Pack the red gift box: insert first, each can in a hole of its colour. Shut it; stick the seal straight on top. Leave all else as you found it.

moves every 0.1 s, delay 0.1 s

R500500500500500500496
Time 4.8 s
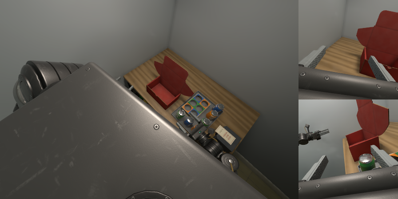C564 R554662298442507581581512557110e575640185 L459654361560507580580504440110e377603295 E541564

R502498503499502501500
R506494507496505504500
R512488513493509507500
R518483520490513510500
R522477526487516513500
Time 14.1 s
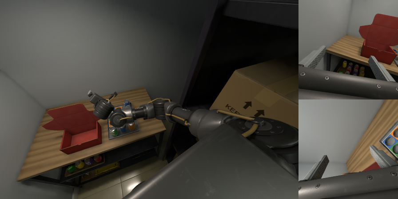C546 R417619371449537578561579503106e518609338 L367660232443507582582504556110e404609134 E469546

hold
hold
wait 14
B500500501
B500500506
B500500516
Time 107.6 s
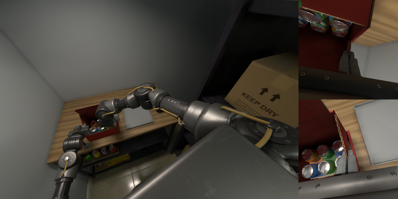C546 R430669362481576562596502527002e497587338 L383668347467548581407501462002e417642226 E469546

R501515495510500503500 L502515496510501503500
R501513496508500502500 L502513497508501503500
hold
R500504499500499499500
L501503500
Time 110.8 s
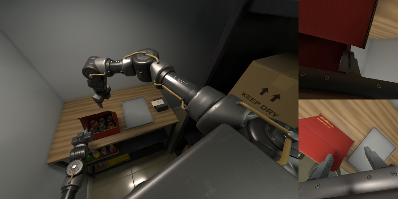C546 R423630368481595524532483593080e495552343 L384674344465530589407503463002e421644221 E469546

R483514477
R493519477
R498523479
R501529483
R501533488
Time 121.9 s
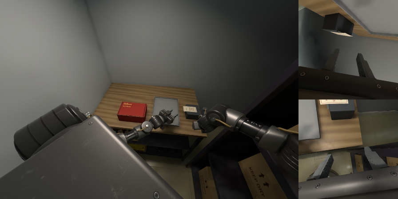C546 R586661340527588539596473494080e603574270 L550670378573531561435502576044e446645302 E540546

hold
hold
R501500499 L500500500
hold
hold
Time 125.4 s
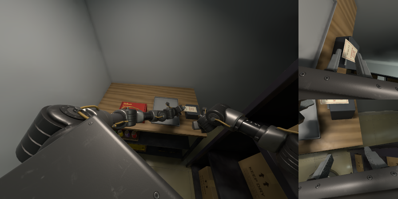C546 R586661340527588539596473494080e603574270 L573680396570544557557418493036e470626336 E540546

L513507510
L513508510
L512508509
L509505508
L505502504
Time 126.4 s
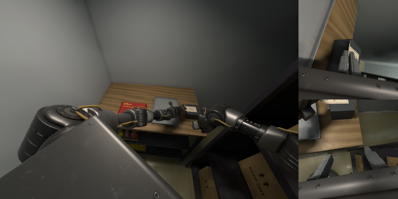C546 R586661340527588539596473494080e603574270 L580684401569544557557418494000e484623334 E540546

hold
hold
hold
L504495500500500502500
L507488499500500504500
L513483499501500504500
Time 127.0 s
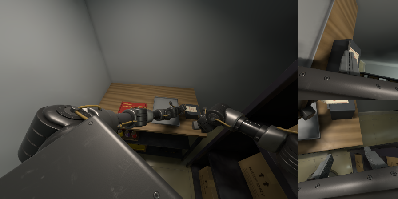C546 R586661340527588539596473494080e604574270 L581682401568546558560420494000e483622335 E540546

L517483498501500503500
L521481498500500502500
L522478498
L522476498500500501500
L520476498
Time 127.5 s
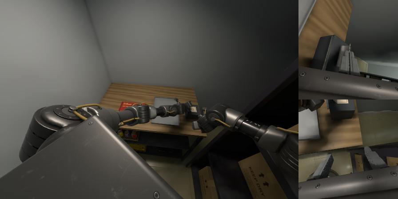C546 R585661340527588539596473494080e603574270 L590672400565549558563423494000e488618337 E540546

L521473498
L518475498
L517468498500500496500
L510465498499500491500
L495464499499500488500
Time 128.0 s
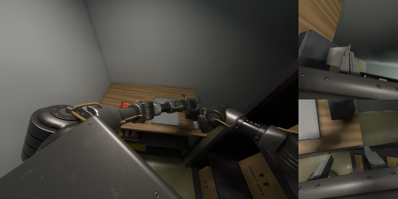C546 R586661340527588539596473494080e603574270 L599658399567546558560420494000e492614338 E540546

L478469499499500488500
L458482499499501491500
L444494499499501494500
L434500499500500496500
L431501498500500496500
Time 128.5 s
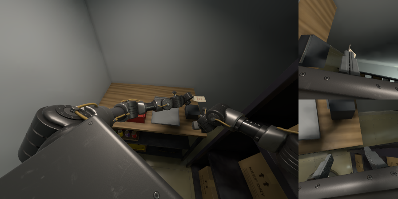C546 R586661340527588539596473494080e603574270 L577647398574535557546411495000e462620343 E540546

L430501498500501496500
L429501498500501496500
L429501498500501496500
L429501499499500496500e433482495
L429501499499500496500e436477494
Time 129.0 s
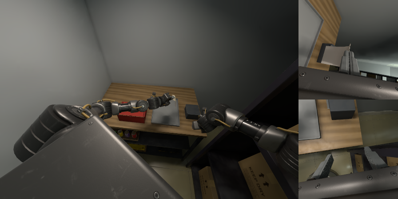C546 R586661340527588539596473494080e603574270 L540647397577530556540408496000e425616342 E540546

L430501499500500496500e440474491
L430501498500500496500
L430501498500500496500
L430501498500501496500
L431500499500501496500
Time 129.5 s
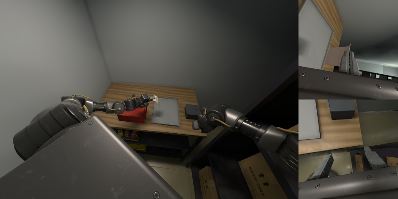C546 R586661340527588539596473494080e603575270 L503647396579525556533406496000e396600337 E540546

L432500499500500496500
L434500499500500496500
L443501499500500497500
L451501500500500498500
L463500500500500498500
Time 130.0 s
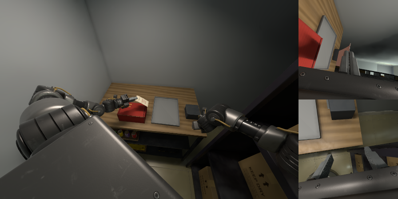C546 R586661341527588539596473494080e604575270 L470647395581521555527404497000e383584333 E540546

L474500500
L486501500500499499500
hold
hold
hold
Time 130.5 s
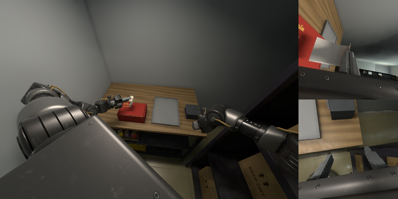C546 R586661340527588539596473494080e603575270 L463648395581520555526403497000e382581332 E540546

hold
hold
hold
hold
hold
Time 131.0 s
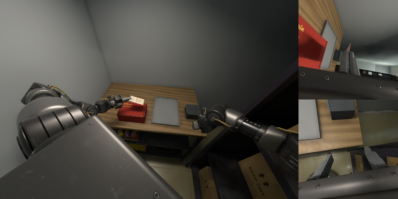C546 R586661340527588539596473494080e603574270 L463648395581520555526403497000e382582332 E540546

hold
hold
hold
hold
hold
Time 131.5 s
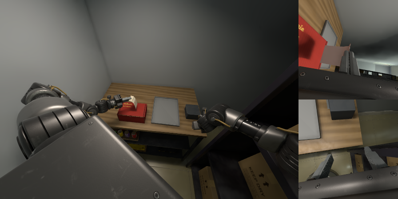C546 R586661340527588539596473494080e603574270 L463648395581520555526403497000e382582332 E540546

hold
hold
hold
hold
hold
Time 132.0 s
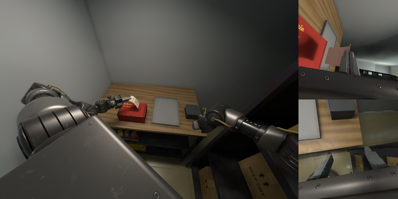C546 R586661340527588539596473494080e603574270 L463648395581520555526403497000e382582332 E540546

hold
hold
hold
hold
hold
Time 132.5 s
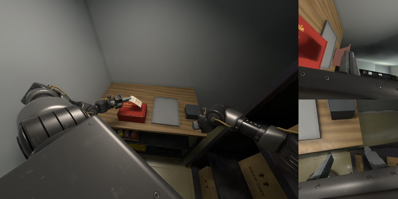C546 R586661340527588539596473494080e603574270 L463648395581520555526403497000e382582332 E540546

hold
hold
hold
L498506500500500499500
L496513500
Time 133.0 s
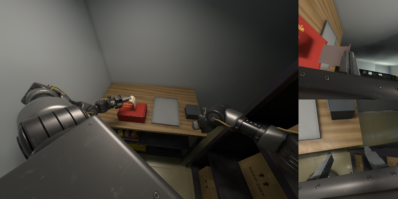C546 R586661340527588539596473494080e603574270 L463648395581519555525403497000e382583332 E540546

L496516500499500498500
L496515501499500498500
L496515501500500498500
L495516501500500498500
L494517500
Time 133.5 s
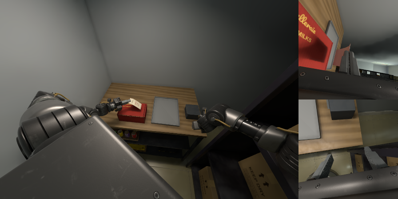C546 R586661340527588539596473494080e603574270 L461656396582517555522403497000e383590329 E540546

L492518501
L489520501501500506500
L487521501501500513500
L487521501502500519500
L489520501503500523500
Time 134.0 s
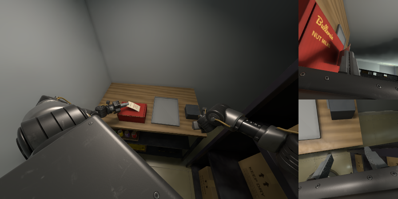C546 R586661340527588539596473494080e603574270 L455667396579526555533406496000e385595327 E540546

L491518501503500525500
L493515501503500524500
L495512501502500519500
L496508501501500514500
L497504500501499508500
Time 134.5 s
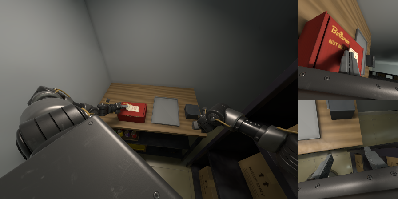C546 R586661340527588539596473494080e603574270 L451675397564552557567426492000e384586333 E540546

hold
hold
L498500500500500500500
L500500500
hold
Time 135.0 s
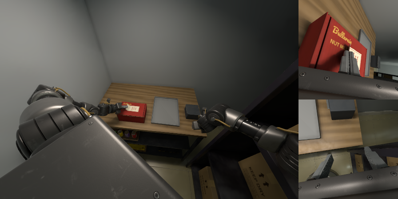C546 R586661340527588539596473494080e603574270 L451676397561554558571430492000e384585333 E540546

hold
hold
L500499499500500500512
hold
hold
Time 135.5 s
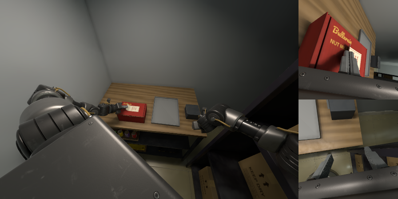C546 R586661340527588539596473494080e603574270 L451676397561554558570429492006e384585333 E540546

hold
hold
L494495495
L488489490
L491482489500500506500
